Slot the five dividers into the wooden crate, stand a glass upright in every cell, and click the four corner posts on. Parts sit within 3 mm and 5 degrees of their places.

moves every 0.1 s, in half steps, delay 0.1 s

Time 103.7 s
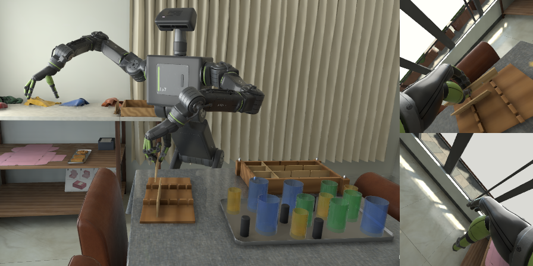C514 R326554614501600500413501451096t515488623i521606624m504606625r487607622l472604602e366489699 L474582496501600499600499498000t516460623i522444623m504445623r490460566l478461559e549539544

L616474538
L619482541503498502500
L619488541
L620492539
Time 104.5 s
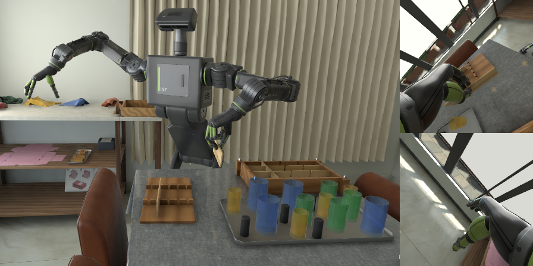C514 R326554614500600500413501451096t515488623i521606624m504606625r487607622l472604602e366489699 L524576513499600500600501501000t516460623i522444623m504445623r490460566l478461559e589531568

L618500538502498501500
L618502538
L618504538
L617506540503498499500
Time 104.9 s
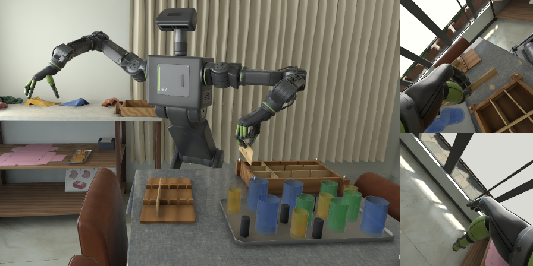C514 R326554614500600500413501451096t515488623i521606624m504606625r487607622l472604602e366489699 L549576522498600501600502502000t516460623i522444623m504445623r490460566l478461559e600522585

L616510538e518470554
L614514537
L604516534502500501500
L592522531502498501500
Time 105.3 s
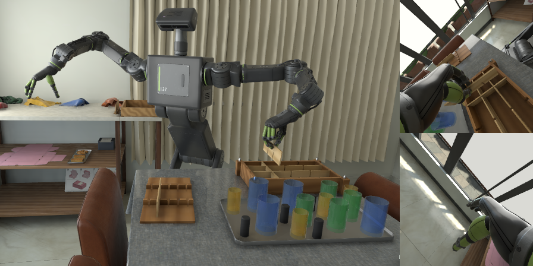C514 R326554614500600500413500451096t515488623i521606624m504606625r487607622l472604602e366489699 L574579530498600501600502503000t516460623i522444623m504445623r490460566l478461559e604514597

L575526524
L557528518
L536528511
L517524506
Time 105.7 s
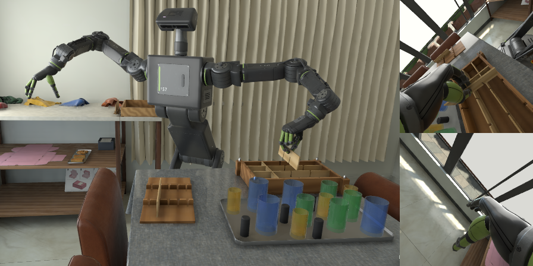C514 R326554614500600500413500451096t515488623i521606624m504606625r487607622l472604602e366489699 L589584535497600502600503504000t516460623i522444623m504445623r490460566l478461559e605513600

L505516503
L500506500501498498500
hold
L498498499500500500500
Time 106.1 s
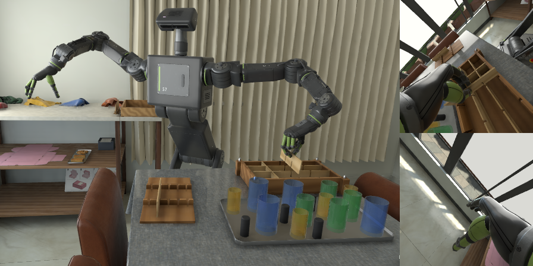C514 R326554614500600500413500451096t515488623i521606624m504606625r487607622l472604602e366489699 L591587536497600502600502505000t516460623i522444623m504445623r490460566l478461559e604513600

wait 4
L497498498
L495498497
hold
hold
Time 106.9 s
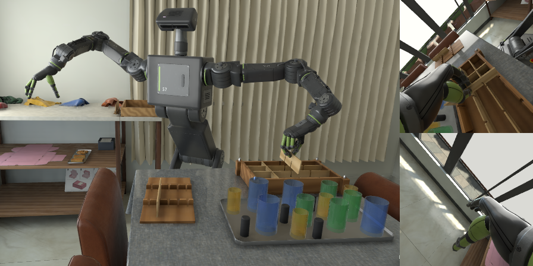C514 R326554614500600500413500451096t515488623i521606624m504606625r487607622l472604602e366489699 L590587536497600502600503505000t516460623i522444623m504445623r490460566l478461559e604513599

hold
L496506500501498491500
L494514498502496482500
L495514497504496486500
L498510496
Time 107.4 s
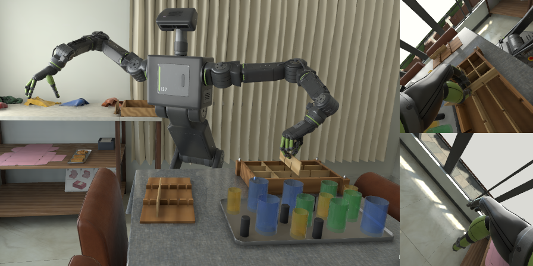C514 R326554614500600500413500451096t515488623i521606624m504606625r487607622l472604602e366489699 L590589536504600503600496506000t516460623i522444623m504445623r490460566l478461559e604513600

L499508497503500499500
hold
L499504502497500501500
L499506502493500500500
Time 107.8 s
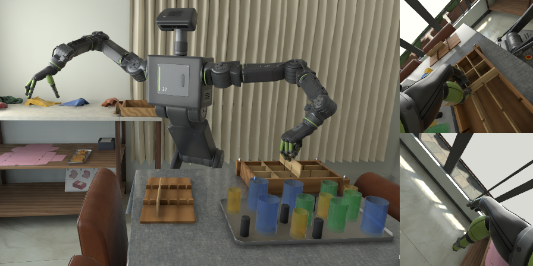C514 R326554614500600500413500451096t515488623i521606624m504606625r487607622l472604602e366489699 L590591535506600505600494507000t516460623i522444623m504445623r490460566l478461559e604514598

L499506502
L500506500
L498508499498500499500
L498508499
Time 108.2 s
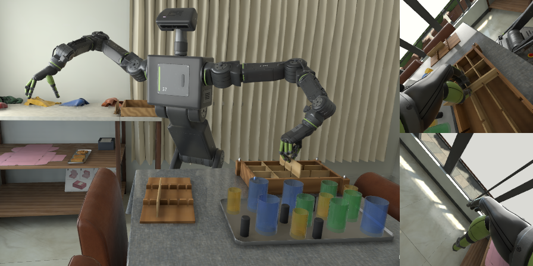C514 R326554614500600500413500451096t515488623i521606624m504606625r487607622l472604602e366489699 L590592536506600502600494507000t516460623i522444623m504445623r490460566l478461559e604513599

hold
L499502497
hold
hold
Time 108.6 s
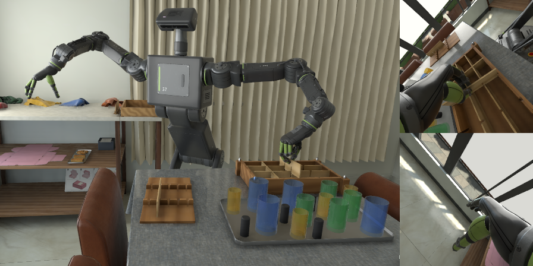C514 R326554614500600500413500451096t515488623i521606624m504606625r487607622l472604602e366489699 L590594536506600501600494507000t517460623i522444623m504445623r490460566l478461559e604513599

L499498502
L501498506
hold
hold
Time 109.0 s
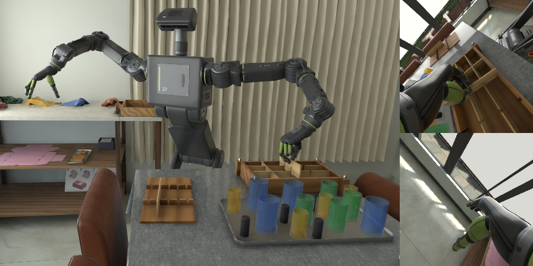C514 R326554614500600500413500451096t515488623i521606624m504606625r487607622l472604602e366489699 L590594537506600501600494507000t517460623i522444623m504445623r490460566l478461559e605513600

L498498499
L499498497
hold
hold
